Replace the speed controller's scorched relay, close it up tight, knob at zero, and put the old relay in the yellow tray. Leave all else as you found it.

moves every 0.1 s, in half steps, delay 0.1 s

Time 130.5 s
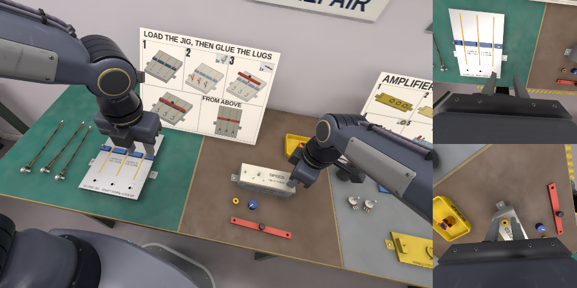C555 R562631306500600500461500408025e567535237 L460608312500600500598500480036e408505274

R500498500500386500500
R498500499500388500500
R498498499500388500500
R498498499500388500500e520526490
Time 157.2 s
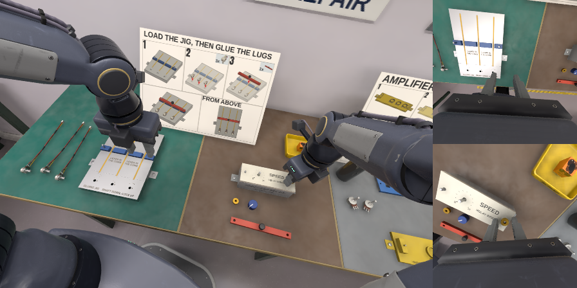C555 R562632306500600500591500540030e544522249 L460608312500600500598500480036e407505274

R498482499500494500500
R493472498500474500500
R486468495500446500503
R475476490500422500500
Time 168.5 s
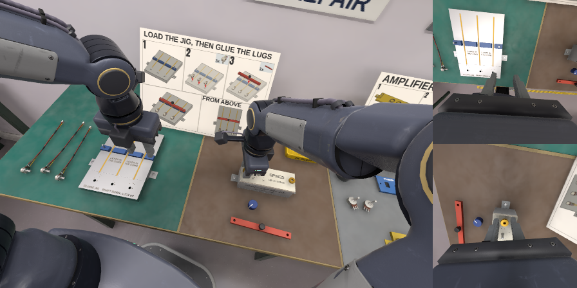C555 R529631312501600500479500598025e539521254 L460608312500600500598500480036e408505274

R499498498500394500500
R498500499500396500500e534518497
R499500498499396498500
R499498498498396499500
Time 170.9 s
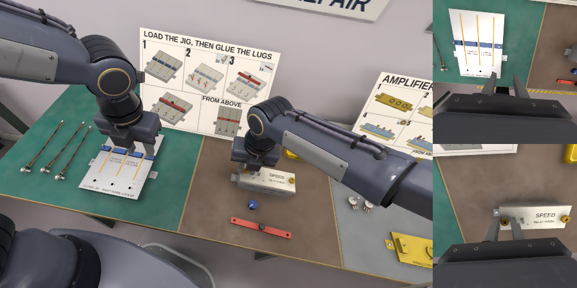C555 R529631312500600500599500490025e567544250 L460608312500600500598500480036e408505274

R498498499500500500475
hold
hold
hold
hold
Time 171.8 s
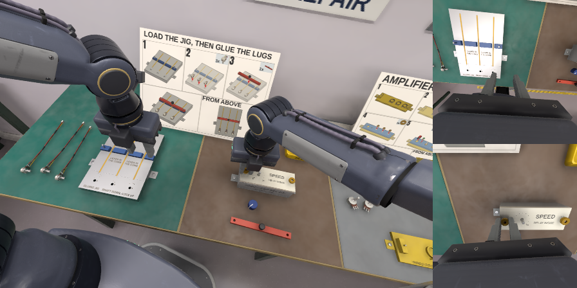C555 R529631312500600500599500485016e567543250 L460608312500600500598500480036e408505274

R498500499502600499500
R498500499500606500500
R498500499500604500500e484482502
R498500499502606499500
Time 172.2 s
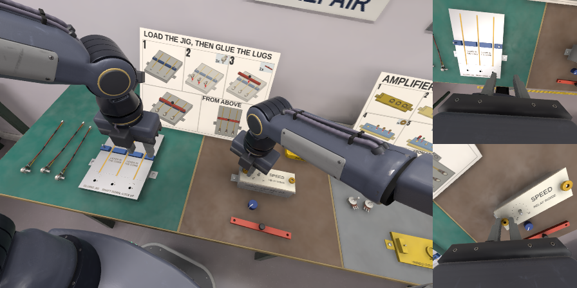C555 R529631312501600500564500423016e563539250 L460608312500600500598500480036e408505274

R498500499502606499500
R498500499502604499500
R498500499501606502500
R498500499502602501500e484484502
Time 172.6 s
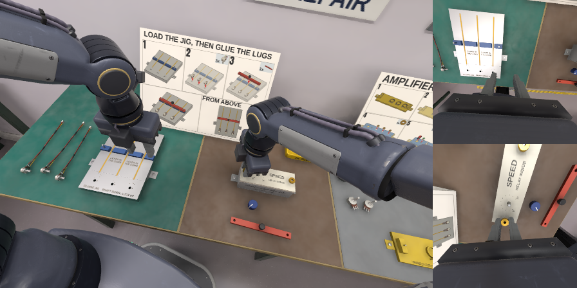C555 R529631312501600500492500400016e558534251 L460608312500600500598500480036e408505274

R498500499502604499500
R499500498500604500500
R499500498500606500500
R498500499502606499500
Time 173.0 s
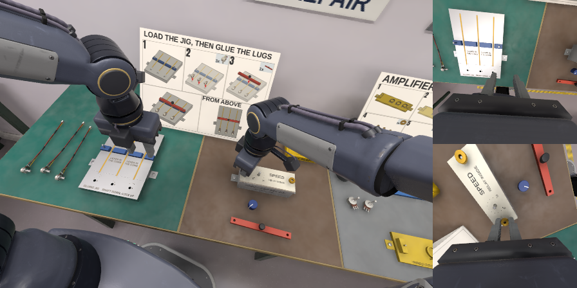C555 R529631312501600500426500433016e553530251 L460608312500600500598500480036e408505274

R498500499502604499500
R498500499502602499500
R498500499502602499500e480488503
R498500499502604499500
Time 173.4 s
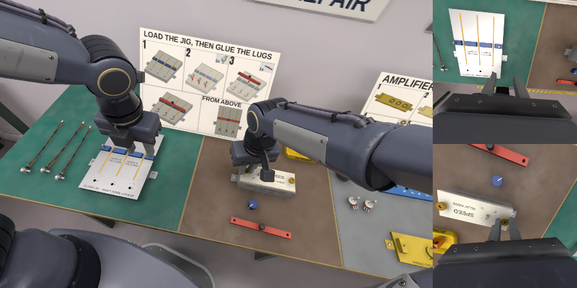C555 R529631312501600500400501503016e548526252 L460608312500600500598500480036e408505274

R498500499501606502500
R498500499501604502500
R498500499502604499500
R498500499502606499500
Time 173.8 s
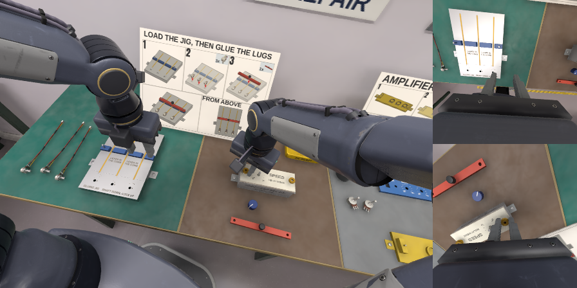C555 R529631312501600500430501572016e542523253 L460608312500600500598500480036e408505274

R498500499502604499500
R498500499502602501500
R498500499502604501500e478492504
R498500499502604499500
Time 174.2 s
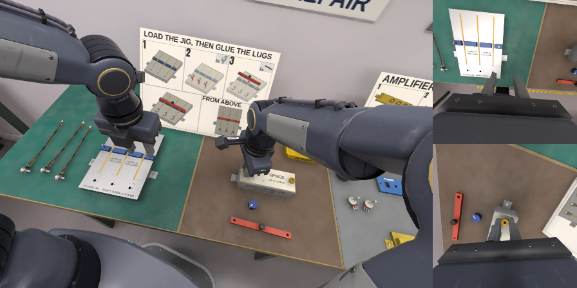C555 R529631312501600500500500600016e536520254 L460608312500600500598500480036e408505274

R498500499502602499500
R498500499502596499510
R498500499502560499509
R498500499502522499500
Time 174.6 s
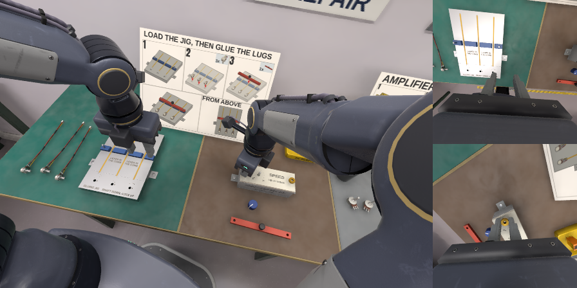C555 R529631312501600500566500575016e530518255 L460608312500600500598500480036e408505274

hold
hold
hold
R500498500500456500500
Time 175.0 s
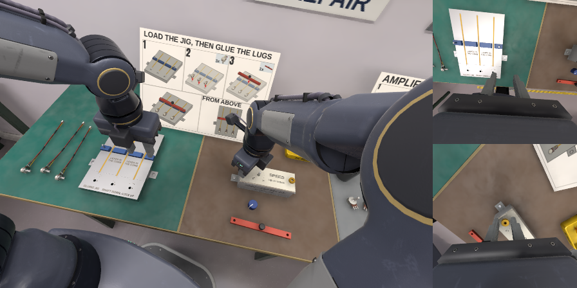C555 R529631312501600500569499573025e530518255 L460608312500600500598500480036e408505274

R500498500498414501500
R501498498498396501500
R499498498500396500500e538512494
R499498498500398500500
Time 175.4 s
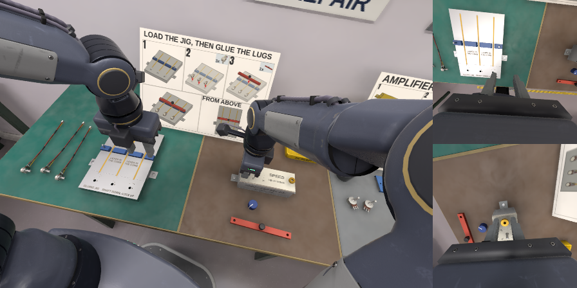C555 R529631312501600500506500600025e536520254 L460608312500600500598500480036e408505274

R499500498500398500500
R499500498500394500500
R499498498500394500500
R499498498498398499500
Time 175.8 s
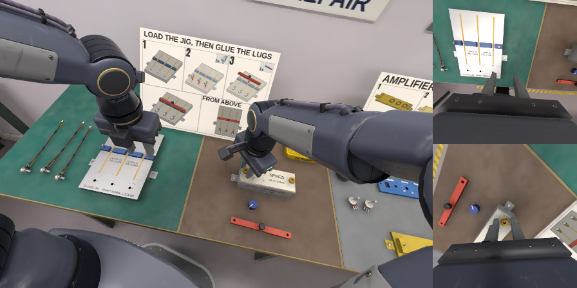C555 R529631312500600501436500577025e542523253 L460608312500600500598500480036e408505274

R499500498498396499500e531520498
R498500499500398500500
R499498498500398500500
R499498498500394500500
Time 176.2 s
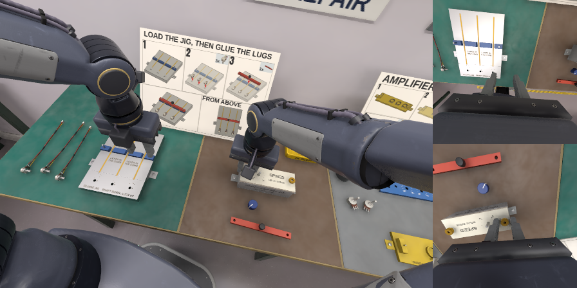C555 R529631312501600500401501512025e548526252 L460608312500600500598500480036e408505274

R499498498498394501500
R498500499498396501500
R498500499500396500500e529522499
R499498498500396500500
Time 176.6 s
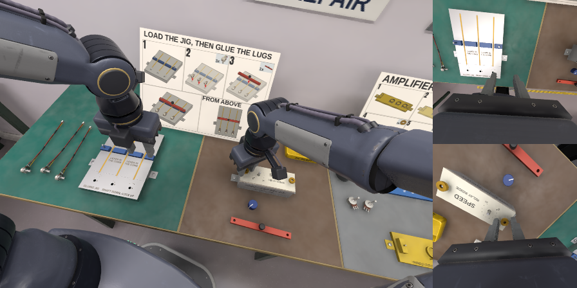C555 R529631312500600500422500438025e554530251 L460608312500600500598500480036e408505274

R499498498499398498500
R498500499500398500500
R499500498500396500500
R499498498500396500500e526526497
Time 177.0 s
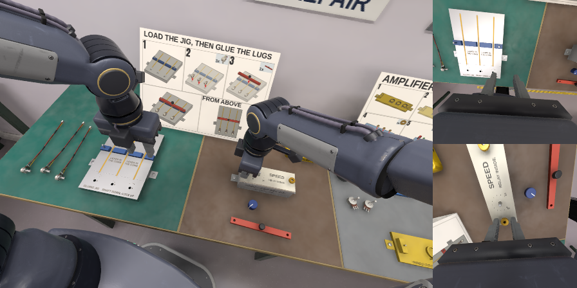C555 R529631312500600500485500401025e558534251 L460608312500600500598500480036e408505274

R499498498499394498500
R499500498500396500500
R498500499500396500500
R498500499500396500500
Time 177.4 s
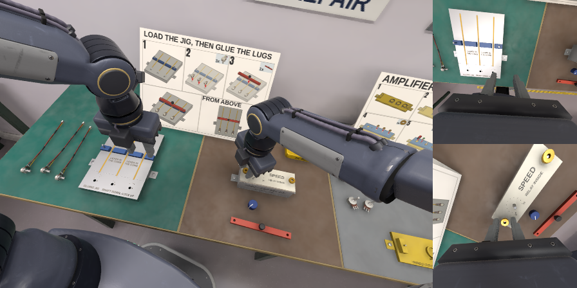C555 R529631312500600500558500419025e563539250 L460608312500600500598500480036e408505274

R499498498499396498500e521528501
R500498500500396500500
R499498498500402500500
R499498498500438500500
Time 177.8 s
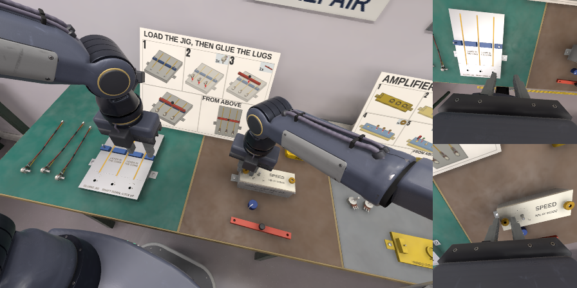C555 R529631312500600500598500480025e567544250 L460608312500600500598500480036e408505274

R498500499500476500500
hold
R499498498500500500475
R499498498
hold
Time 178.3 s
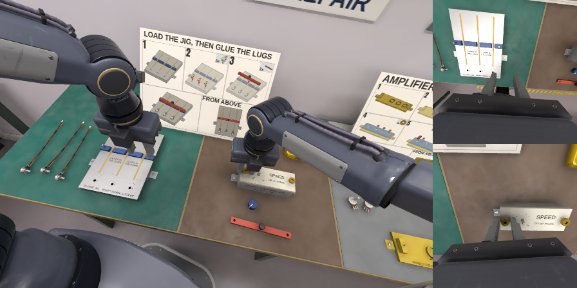C555 R529631312500600500600500490025e568545250 L460608312500600500598500480036e408505274

hold
hold
hold
R498498499500508500500
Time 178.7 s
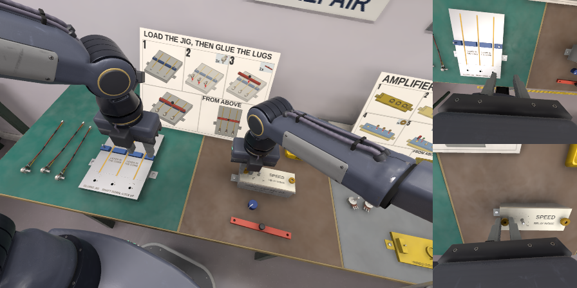C555 R529631312500600500600500490016e568545250 L460608312500600500598500480036e408505274

R498498499500542500500
R498498499500580500500
R498498499500600500500e485482504
R498498499500604500500
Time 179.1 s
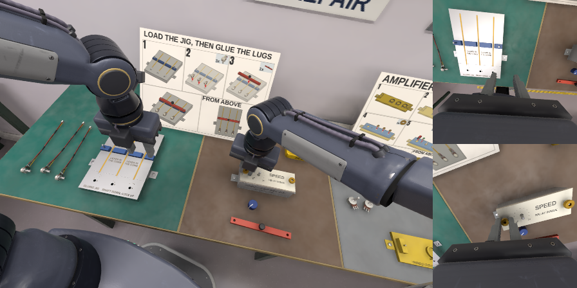C555 R529631312501600500583500444016e565541250 L460608312500600500598500480036e408505274

R498498499502604499500
R498498499502604499500
R498498499500602500500
R498498499500604500500e483484505
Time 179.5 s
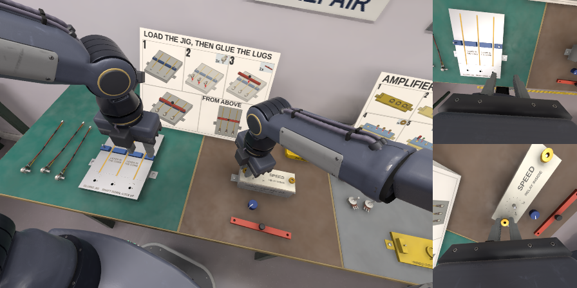C555 R529631312501600500521500402016e560536251 L460608312500600500598500480036e408505274

R498498499502602499500
R498498499502602499500
R498498499502604501500
R498498499502604501500
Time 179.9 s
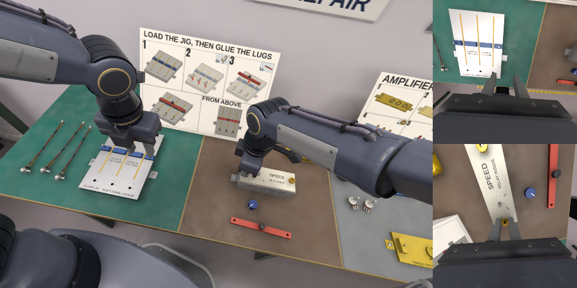C555 R529631312501600500447500415016e556532251 L460608312500600500598500480036e408505274

R498498499502602499500
R498498499500604500500e481486505
R498500499500604500500
R498500499502602499500
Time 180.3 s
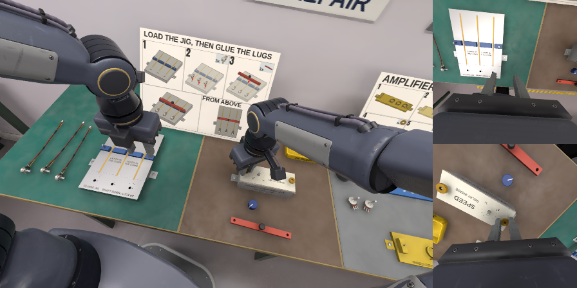C555 R529631312501600500403501475016e551528252 L460608312500600500598500480036e408505274

R498500499502604499500
R498498499502604499500
R498498499500604500500
R498500499500604500500
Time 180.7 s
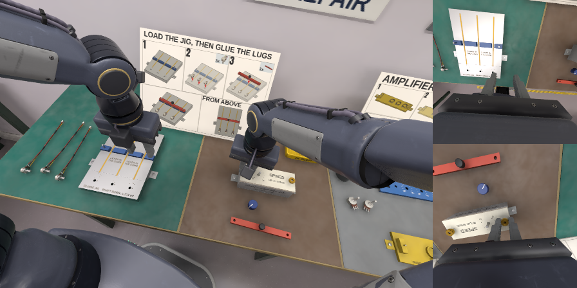C555 R529631312501600500413501549016e545524253 L460608312500600500598500480036e408505274

R498500499502604499500e478490504
R498500499502604499500
R498500499502604501500
R498500499502604501500
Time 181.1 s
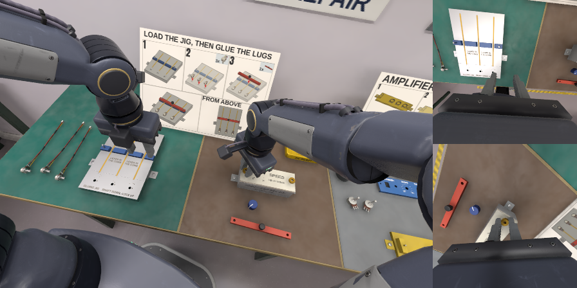C555 R529631312501600500471500596016e540522253 L460608312500600500598500480036e408505274

R498500499500604500500
R498500499500604500500
R498500499502604499500
R498500499502598499510
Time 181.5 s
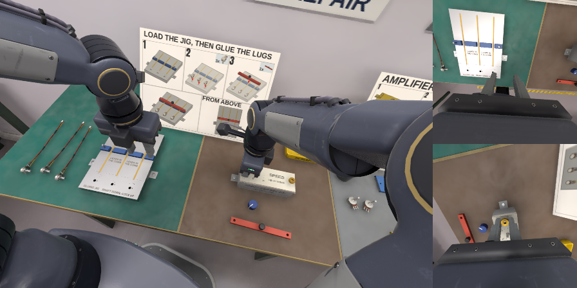C555 R529631312501600500546500589016e532519255 L460608312500600500598500480036e408505274

R498500499502562499509e488496503
hold
hold
R499498498
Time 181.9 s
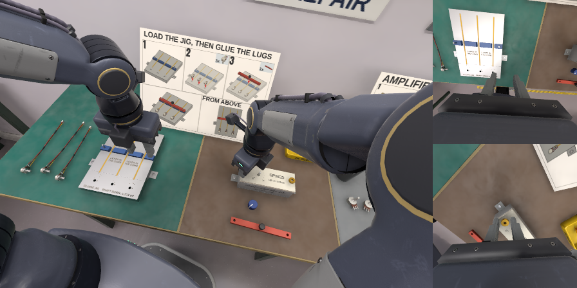C555 R529631312501600500569499573025e531519255 L460608312500600500598500480036e408505274

hold
R499498498500500500500
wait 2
R499500498500458500500
R499500498500414500500
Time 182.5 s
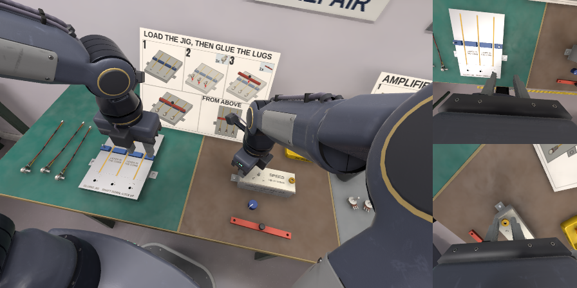C555 R528631312501600500566499575025e532519255 L460608312500600500598500480036e408505274

R501498498500398500500
R501498498498396501500
R499498498498398501500
R499500498500396500500
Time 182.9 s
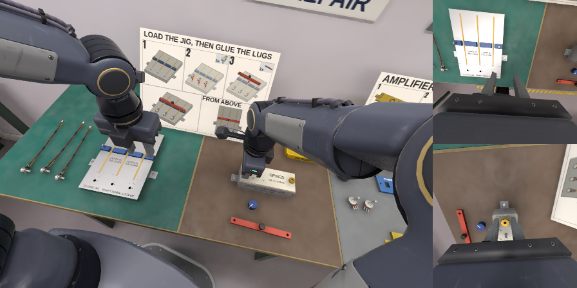C555 R529631312501600500498500600025e538521254 L460608312500600500598500480036e408505274

R499500498500394500500
R499498498500396500500e534518495
R498498501500396500500
R499498498500396500500
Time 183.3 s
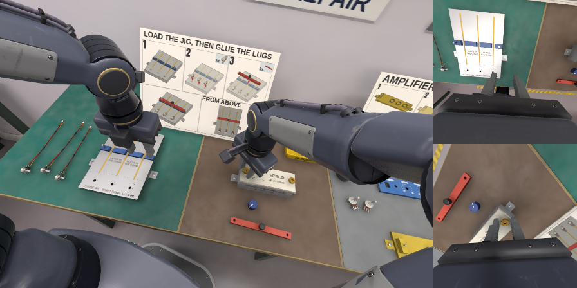C555 R529631312501600500429500570025e545524253 L460608312500600500598500480036e408505274

R499498498499398498500
R499500498498396499500
R498500499498396501500
R499498498500396500500
